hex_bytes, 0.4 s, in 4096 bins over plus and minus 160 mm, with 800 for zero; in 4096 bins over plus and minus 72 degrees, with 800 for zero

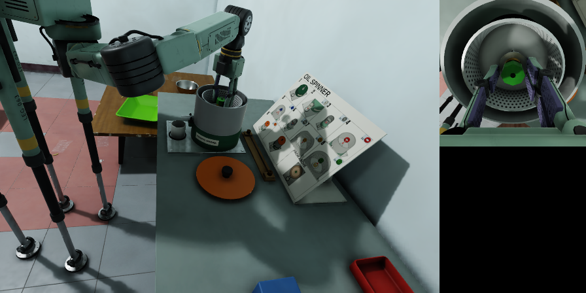R 68 344 733, 0 100 0, 83 0 -56, 43. Base. Camera 505, 10 59 80, 98 -17 0

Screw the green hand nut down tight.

8018007F8802803300A3C800800800
